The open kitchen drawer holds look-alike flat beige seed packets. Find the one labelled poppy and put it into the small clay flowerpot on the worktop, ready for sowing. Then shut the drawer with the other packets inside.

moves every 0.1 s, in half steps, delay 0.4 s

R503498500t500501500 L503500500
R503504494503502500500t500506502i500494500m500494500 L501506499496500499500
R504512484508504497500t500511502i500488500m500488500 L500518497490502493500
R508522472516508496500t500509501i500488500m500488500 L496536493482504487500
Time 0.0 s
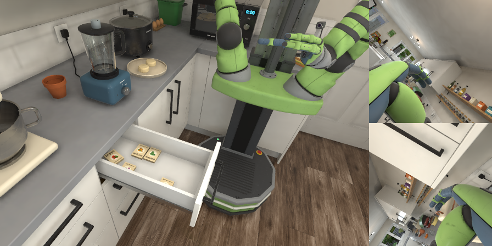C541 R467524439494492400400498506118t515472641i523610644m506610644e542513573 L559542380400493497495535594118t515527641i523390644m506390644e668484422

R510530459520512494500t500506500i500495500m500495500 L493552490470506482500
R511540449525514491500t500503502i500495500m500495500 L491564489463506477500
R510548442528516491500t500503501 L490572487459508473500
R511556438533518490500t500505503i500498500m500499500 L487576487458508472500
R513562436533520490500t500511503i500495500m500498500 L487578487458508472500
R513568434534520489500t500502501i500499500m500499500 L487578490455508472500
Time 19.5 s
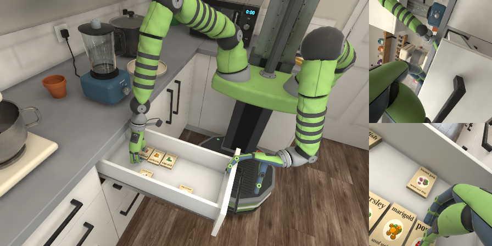C541 R467683403512594531465533412033t515517647i523565644m506565644e490536443 L568663358443568454582546466118t515528641i523390644m506389644e600546392

Ri500496499m500497499
Rm500495499 Li500503500
Ri500496499
Ri500496499
hold
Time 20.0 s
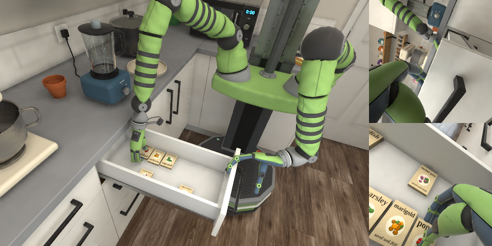C541 R468682404511595531465533412036t515517647i523568644m506568644e489535445 L568663358442568454582546466118t515528641i523389644m506389644e600546392

Ri499496499m499497499
R501496501508500494500
R501490499518500490500
R499480496533500484500m500497499
R499468493541500482500
R499460493548500480500 Li500501501
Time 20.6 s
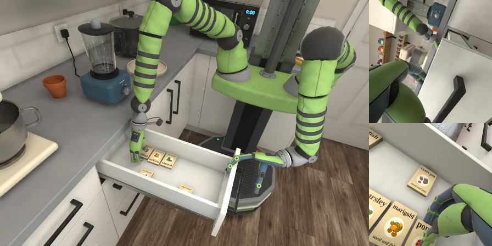C541 R468682403512594531465533412034t515517647i523565644m506565644e489535445 L568663358442568454582546466118t515528641i523390644m506389644e600546392

R499454496551500480500m500496499
R501452501554498480500m500495499
R503454506554498480500
R506460511554498480500
R507466516554500480500
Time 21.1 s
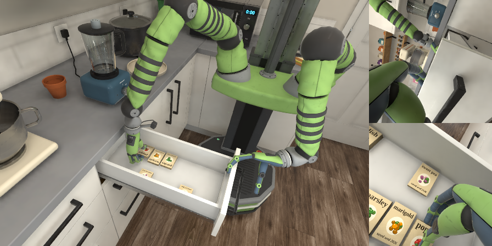C541 R467678403521585549469553421034t515517647i523565644m506566644e500537431 L568663358442568454582546466118t515528641i523389644m506389644e600546392

R510470518552500482500m501499500 Li500502500
R511476520548500483500i500502501m501501501
R510480521538500487500m500503501 Li500502500
R510484521527500490500i501504501m500504501
R511500523i501504501 L501498501
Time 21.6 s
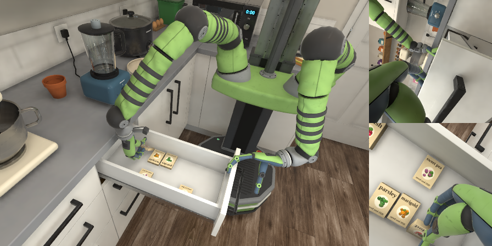C541 R468669404530561573478579443029t515517647i523561642m506561643e509547420 L568663358442568454582546466118t515528641i523389644m506389644e600546392

R511526523i501504501m500504501
R510544518500500500500i501505502
R509552514494500503500
R504536507492500503500i499500500m500499500
hold
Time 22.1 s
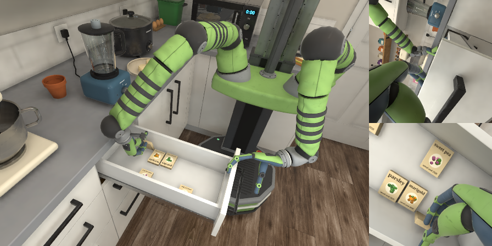C541 R469665408533543584485590460031t515517647i523561643m506563643e509556416 L568663358443568454582546466118t515528641i523390644m506389644e600546392

Ri500498499
hold
R503500500499500501500
Li500501501
Rt500502500
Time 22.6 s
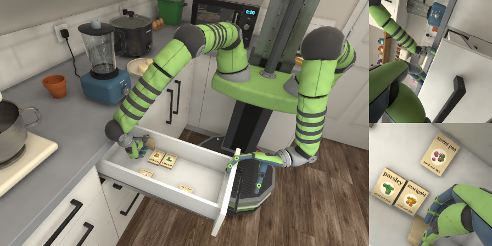C541 R470672410533545583484589458035t515516647i523566644m506565644e509559416 L568663358442568454582546466118t515528641i523390644m506390644e600546392

hold
R501498499499500501500 Li500501500
R500498494496500501500t501503500
R496500487e504510496
R494500480t501503500
R493500479t500503500
R493498479
R496490487t500504500
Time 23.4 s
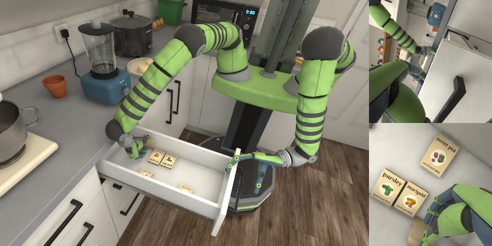C541 R470673410533546582483589457035t515515646i524565644m506565644e509558416 L567663358442568454582546466118t515528641i523390644m506390644e600546392

R499478493
R501476501493500504500
R506484508483500509500t501500500
R507498516470500513500t500498500
R510508518460500517500t500497500
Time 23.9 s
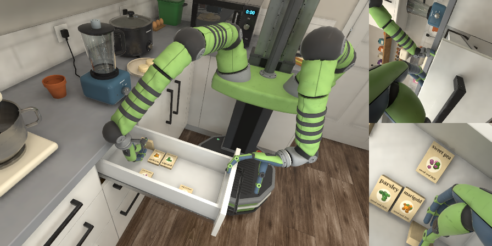C541 R468673406533547582483588456033t515517647i524565644m506565644e509561416 L567663358442568454582546466118t515528641i523390644m506390644e600546392

R509512520455500517500
R511510520453500518500
R510508518456500518500
R509504517459500518500
R507500513469500514500
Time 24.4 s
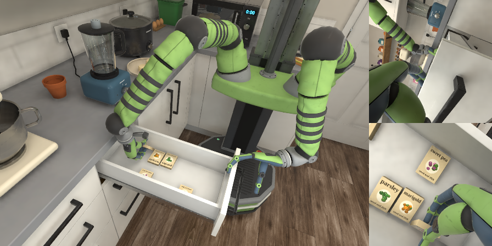C541 R469672407530558576479581446032t515518647i524565644m506565644e509551418 L567663358442568454582546466118t515528641i523390644m506390644e600546392

hold
R504496504490500504500 Li501500500
Rt500501500
Rt500505500i500495500m500495500
hold
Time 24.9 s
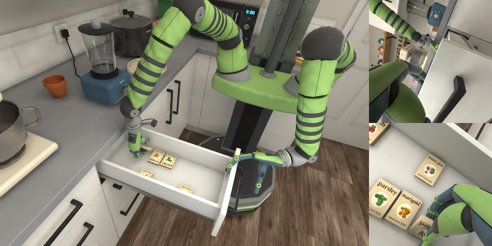C541 R469675409522580556471560426033t515517647i524565644m506565644e505536428 L568663358442568454582546466118t515528641i523390644m506390644e600546392

Rt500505500i500495500m500495500 Li500501500
R501498501t500505500i500495500m500495500
Rt500505500i500495500m500495500
Rt500501500i499499500m500499500
Rt500506500i499497498m500499498
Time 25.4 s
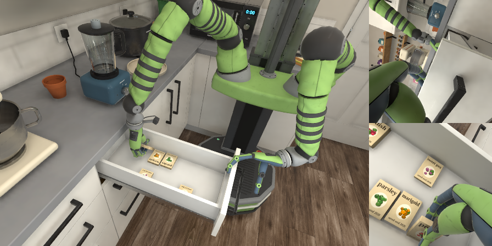C541 R470675409521582553470557423026t515521647i524561644m506561644e504534430 L567663358442568454582546466118t515528641i524389644m506390644e600546392

Rt500512500i498493497m500497498
Rt501515500i499491497m500495498 Li499500500
Rt501512500
Rt501510499i498488496m499493497
Rm499492497
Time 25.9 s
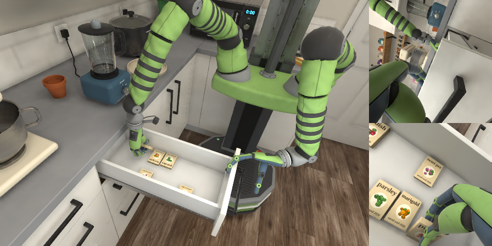C541 R470675409521582553470557423020t515524647i523558644m506559644e504534430 L567663358442568454582546466118t515528641i524390644m506390644e600546392

hold
hold
R503478497 L501490501i500501501
R500454489500500500500 L500482503
R501418479494500503500 L497472503i501501501
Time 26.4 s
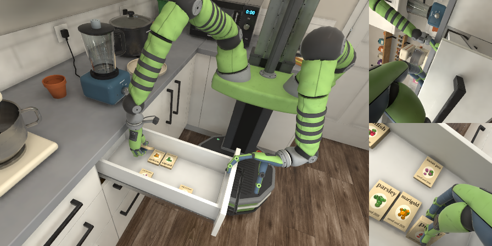C541 R469675408521583552470556423014t515530647i523558644m506558644e504534430 L567663358442568454582546466118t515528641i523390644m506390644e600546392

R501390473486500506500 L497464503i501500500
R504372470473502510500 L496458504501500501500
R501364470465504516500 L500456506504500501500i500499499
R493370473468512521500t500509500i499491496m500496498 L508464508510498504500
R480378475475522525500 L521476510514498508500
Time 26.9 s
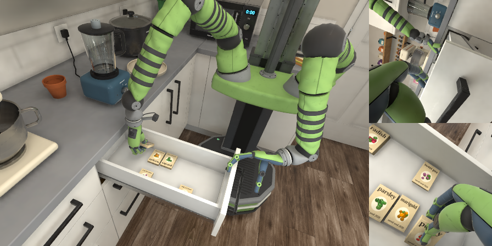C541 R469668407520584551470555422011t515531646i523556644m506556643e505530431 L567660359443568454582546466118t515528641i523390645m506390644e600545393

R469390475484532527500e578438510 L530486510518498510500
R460400475490538527500e590456483 L535494510521498513500
R456410479493542527500e598470464 L537496511523498511500
R452414483494544528500e600484456 L537496511523496511500
R450418487494544528500e599494449 L537496511523496511500
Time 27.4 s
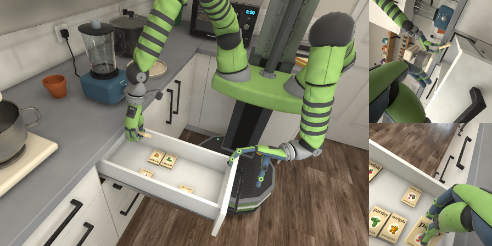C541 R467645400512594533459535416011t515531647i523556643m506556643e510511445 L568654360441569457581550469118t515528641i523389644m506390644e603538394

R449420492496544527500e599506443 L537498511523496511500
R446424494496544527500 L534502508523498511500
R445428499497542528500 L530508510523498511500
R443432503497542528500 L525514508523498511500
R442434507497542528500 L521518507521496513500e534534458
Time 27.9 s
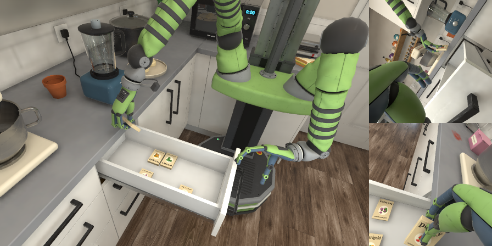C541 R458629396504596526432522430011t515531647i523556643m506556643e527505441 L574654362437570466577559478118t515528641i523389644m506390644e608539388

R441436511497544528500 L518522504521496513500e541538453
R439440513496544527500 L516526504521496513500e547540450
R438444517496544527500 L514530503524498513500e549542450
R435446520494542528500 L513530504523498511500e549544453
R434452527497542528500 L511532503523498511500e547544456
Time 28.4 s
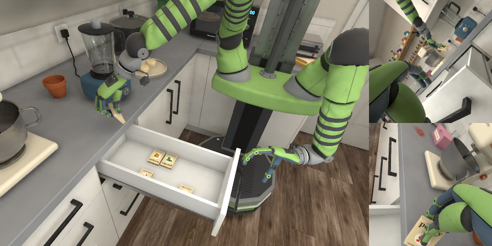C541 R446616396495597523413507451011t515531647i523556643m506556643e544509430 L579656364432569475573568489118t515528641i523389644m506390644e613543382

R429454531497542528500 L510532504521498510500e547546459
R429460537497544528500 L507534504521498510500
R428462538496544527500 L506536506518498510500
R425466544496544527500 L499536507514498508500
R424468545496544527500 L493534507
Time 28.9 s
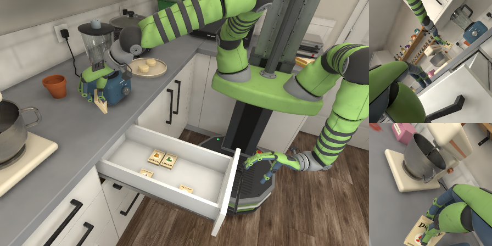C541 R433606399485596523403490478011t515531647i523556643m506556643e553521418 L581661365427566483567574501118t515528641i523389644m506390644e622551373

R421472551497544528500 L489530509
R421474554497544528500 L487526507
R418478560497544528500 L487522507
R417482564496542527500 L492518506
R415486568496542527500e417596496 L493512504
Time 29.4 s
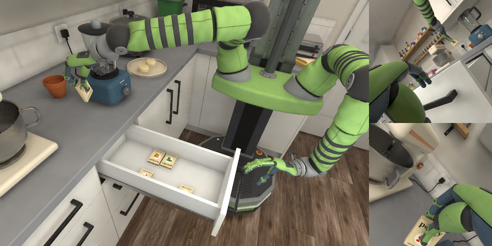C541 R419600406476593527404473507011t515531647i523556643m506556643e551538408 L581668366424564489563577509118t515528641i523389644m506390644e627560367

R412488571496542527500e405598504
R411490575496544527500e398596514
R408494578496544527500e391582527
R407500585496542527500e384574537
R407508588497540525500
